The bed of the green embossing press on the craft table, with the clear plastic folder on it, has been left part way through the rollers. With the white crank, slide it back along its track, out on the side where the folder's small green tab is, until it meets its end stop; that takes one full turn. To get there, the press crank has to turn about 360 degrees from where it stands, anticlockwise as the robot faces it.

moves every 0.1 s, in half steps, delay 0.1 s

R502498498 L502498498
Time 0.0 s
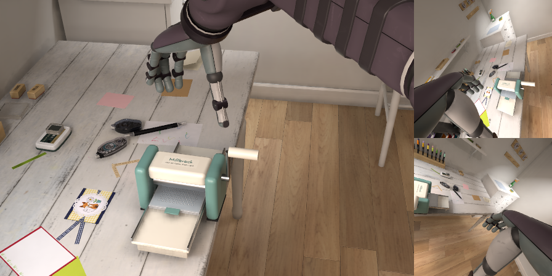C536 R580623485500600500445500583114t515476637i521609641m504609641r487610636l472611618e673560412 L492600417500600500556500417114t515524637i521391641m504391641r487390636l472389618e563562324

hold
Li501500500r500512501l500503502
L502498500i502500500m501500500r501549491l498528508
R502498500 Li502500500m502500500r502570464l501567494
Lr504558438l505574459
Li501500500r502527452l506542441
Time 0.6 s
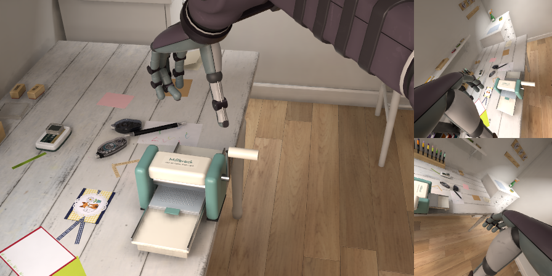C536 R580622485500600500445500583114t515476637i521609641m504609641r487610636l472611618e673560412 L492600417500600500556500417114t515525637i523391641m506391641r489455611l472444620e563562324

Lr502505478l504510457
Lr501500492l502499484
Lt500499500i500501500m500501500r500499494l501499494
L511508511498506502500t500489502i500512500m500512500
L522526528494516504500t500486502
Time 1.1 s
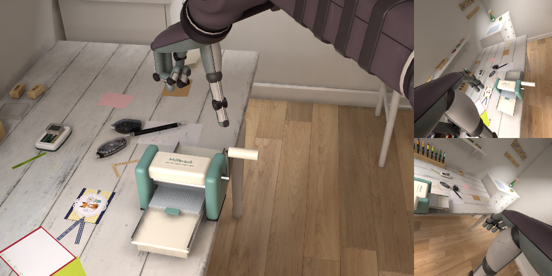C536 R580622485500600500445500583114t515476637i521609641m504609641r487610636l472611618e673560412 L492600417500600500555500417114t515524637i524392641m506392640r491468571l478468564e563562324

L536546551489526507500t500485502i500511500m500512500l500500499
L544560569485534507500i500511500m500512500
L551568578483538509500i500512500m500512500
L553570582483540509500i500504500m500505500
L555572580483540509500t500495498i500504500m500504500
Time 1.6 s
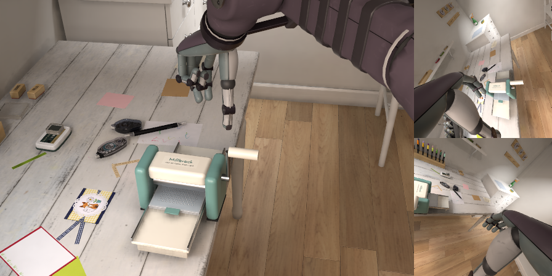C536 R580623485500600500445500583114t515476637i521609641m504609641r487610636l472611618e673560412 L499611429494599491537494407078t515506641i524413641m506413641r491468570l478468563e561563331

L553572580481540510500t500499500i500503500m500503500
L553572580483540509500t500489501i499510499m500509499r500500497l500500497
L553572582483540509500t500496500i500502500m500502500r500500499l500500499
L555572580483540509500t500486500i500505500m500505499r500500498l500500498
L555572580483540509500t500502499i501496500m500496500r500500502l500500502
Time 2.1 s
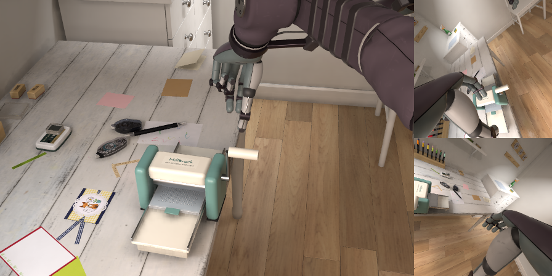C536 R580622485500600500445500583114t515476637i521609641m504609641r487610636l472611618e673560412 L510627446483597481509482402064t515498640i523419641m506419640r491468569l478468561e556565345

L555572578483540509500
L553572578483540509500i500496500
L548566570485536507500
L539554557489530507500t500501500
L527534538492520505500
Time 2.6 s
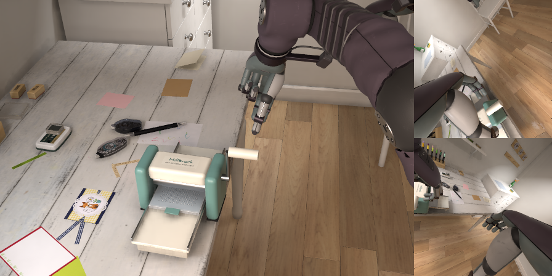C536 R580623485500600500445500583114t515476637i521609641m504609641r487610636l472611618e673560412 L520642462470592475482469407069t515500640i524416641m506416640r491468570l478468563e554571363

L516516519
hold
hold
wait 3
L502498496
L502496496
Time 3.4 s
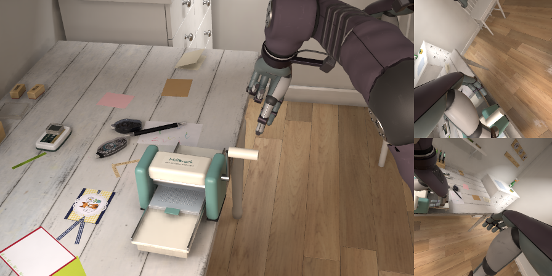C536 R580622485500600500445500583114t515476637i521609641m504609641r487610636l472611618e673560412 L522646466467591475477466409069t515500640i524416641m506416640r491468570l478468563e553574368

hold
hold
hold
L495520492t500493500i500507500m500507501
L489544487t500488500i500512500m500512501
L480570482t500489500i500512500m500512500
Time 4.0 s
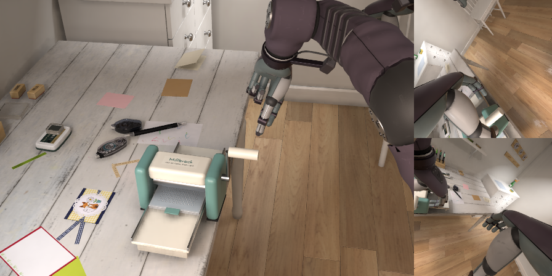C536 R580622485500600500445500583114t515476637i521609641m504609641r487610636l472611618e673560412 L522647465467591475477466409062t515496640i524420641m506420641r491468570l478468563e553574368

L478578482t500493500i500512500m500513500
L478574480t500496500i500512500m500513500
L480562480t500496500i500512500m500512500
L484546481t500494500i500512500
L489534485t500493500i500505500m500501500
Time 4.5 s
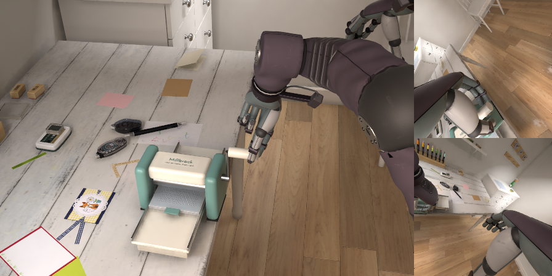C536 R580623485500600500445500583114t515476637i521609641m504609641r487610636l472611618e673560412 L517662462467591474477466409030t515485640i524440641m506440641r491468570l478468563e551575368

L491524487t500489500i500504500
L493518491t500492500i500501500m500501500
L495512492t500494498i499505498m500507498r500500499l500500499
L498508494t500496500i500501500m500505500r500501500l500501500
Lt500492498i499504499m500503498r500500499l500500499
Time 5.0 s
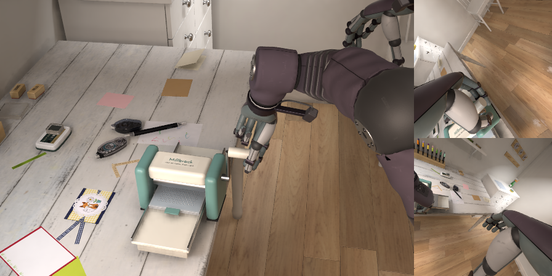C536 R580622485500600500445500583114t515476637i521609641m504609641r487610636l472611618e673560412 L515667459467591475477466409011t515473639i523448640m506445640r491468570l478468562e549576367

L500500498t501483495i499507497m500505496r500499497l500499497
Lt500499500i500500499m500501500r500499500l500499500
Lt500497500i500501500m500504500r500500499l500500499
Lt499508503i501495502m500497503r500501502l500501502
hold
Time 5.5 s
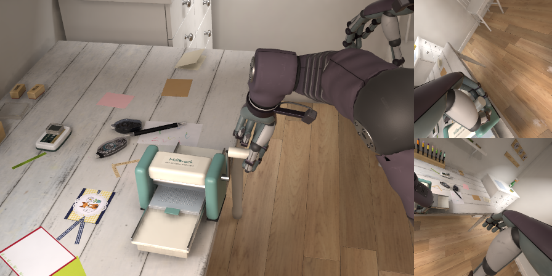C536 R580622485500600500445500583114t515476637i521609641m504609641r487610636l472611618e673560412 L515668459467591475477466409000t516464638i523450639m506450639r491467569l478468561e549576367

L501498494
L499498484
L496498470
L490502453
L487512439
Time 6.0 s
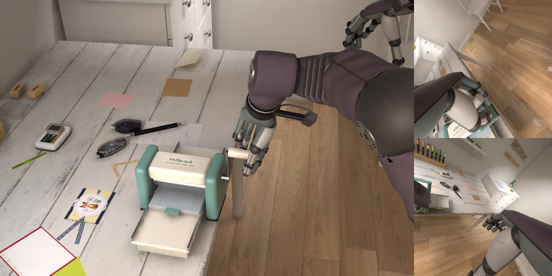C536 R580622485500600500445501583114t515476637i521609641m504609641r487610636l472611618e673560412 L515668456467591475477466409009t515470640i524446640m506446641r491468570l478469562e549575366

L482530427498500500500
L482556425
L484580431r500499501
L488596449
L494606470
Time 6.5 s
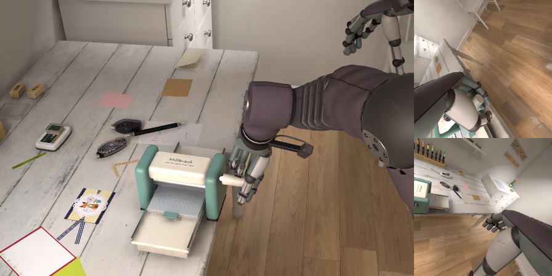C536 R580623485500600500445501583114t515476637i521609641m504609641r487610636l472611618e673560412 L511677443466591474477466409009t515470640i524446640m506446641r491468570l478469562e549572358

L502608500r500500501
L510606525
L516596549
L520580569
L523558586
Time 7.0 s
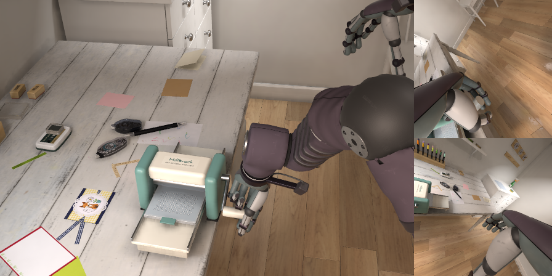C536 R580622485500600500445500583114t515476637i521609641m504609641r487610636l472611618e673560412 L512700446467591474477465409009t515470640i524446640m506446641r491468570l478469562e546579369

L526536598
L529510604r500500501
L529482606
L528454598
L523430586t500498500r500500499
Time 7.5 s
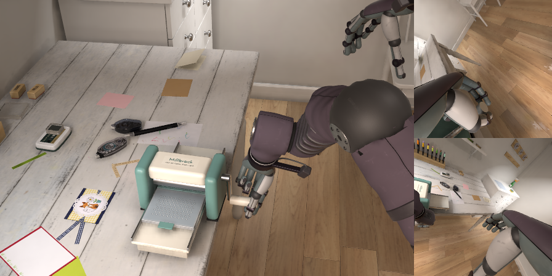C536 R580622485500600500445500583114t515476637i521609641m504609641r487610636l472611618e673560412 L517704467467591474477465409011t515472640i524446640m506446641r491468571l478469562e548590385

L520412567
L514396545t500497499
L508390519t500496499
L500386496t500495499
L491390467
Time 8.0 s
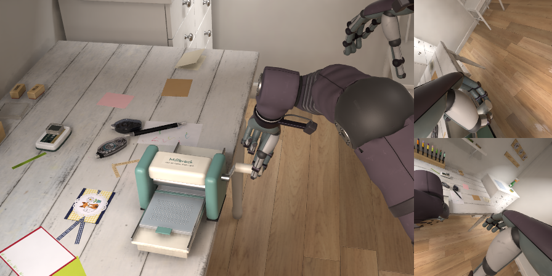C536 R580623485500600500445501583114t515476637i521609641m504609641r487610636l472611618e673560412 L520685479467591475476466409014t515471640i524443641m506441643r491468570l478469562e550590387

L485400439i499504499m500507497
L480418423t500501500
L479442417t500502500m500506497e492456422
L479466419i499502499
L482486427
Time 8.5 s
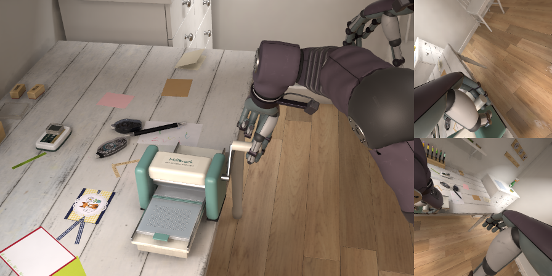C536 R580622485500600500445501583114t515476637i521609641m504609641r487610636l472611618e673560412 L517668466466591475476466409008t515469639i524445641m506447640r491468570l478469562e550579374

L487496441i499503499m500501500
R502500498 L492502456m500498501
L496502472m500497501
L497502486i500502500
Lm500499501
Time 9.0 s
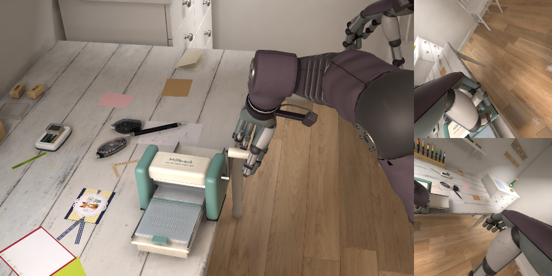C536 R580623485500600500445501583114t515476637i521609641m504609641r487610636l472611618e673560412 L515667456467591474477466409009t515470639i523446641m506447640r491468570l478469562e549575364

hold
L500498496
Li500504499
Lt500506500i500498499m500494500
L506498501t500518500i501485499m500482500
L513500507t500528500i501470498m500475500
L529500506t501525500i499468499m500473500r500500501
L544498500t500518500i499480500m500482500
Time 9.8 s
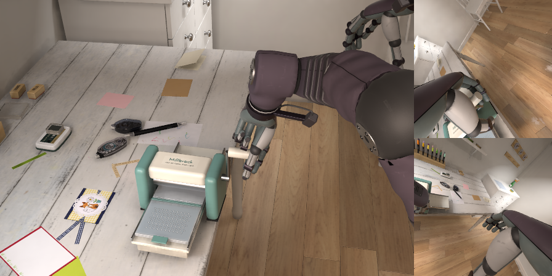C536 R580623485500600500445500583114t515476637i521609641m504609641r487610636l472611618e673560412 L515667456467591474477465409043t515487640i525429640m506429641r491468570l478469562e549575364

L561494491t500509500i499494501
L571488484
L573468482r500500499
L567444482
L557420485
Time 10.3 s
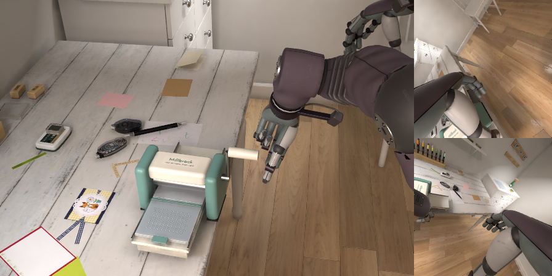C536 R580623485500600500445501583114t515476637i521609641m504609641r487610636l472611618e673560412 L527666454467591474477465409080t515505640i524411641m506411641r491468571l478469562e554571362

L545406488
L531406491
L522418494
L512448495
L506472498
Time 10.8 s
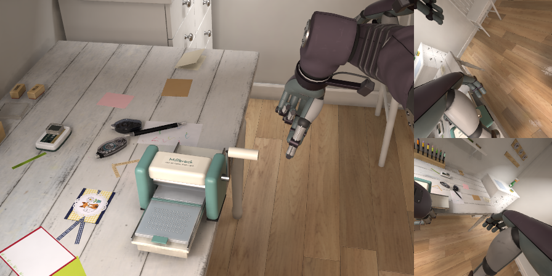C536 R580623485500600500445501583114t515476637i521609641m504609641r487610636l472611618e673560412 L536648452466591474477466409080t515506640i524411641m506411641r491468570l478469562e558566354

hold
hold
hold
hold
hold
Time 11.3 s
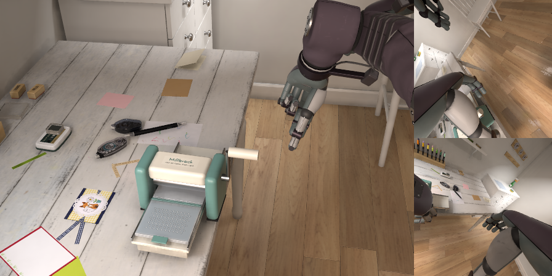C536 R580623485500600500445500583114t515476637i521609641m504609641r487610636l472611618e673560412 L537645452467591474476466409080t515506640i524411641m506411641r491468570l478469562e559566354

hold
hold
hold
hold
hold
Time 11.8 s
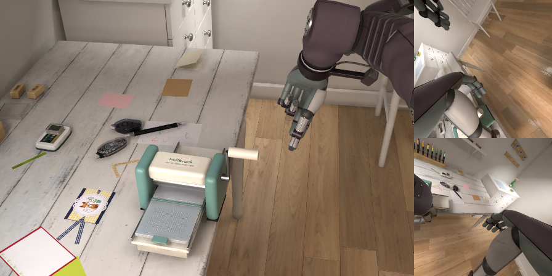C536 R580623485500600500445500583114t515476637i521609641m504609641r487610636l472611618e673560412 L537645452467591474477465409080t515506640i524411641m506411641r491468570l478469562e559566354

done
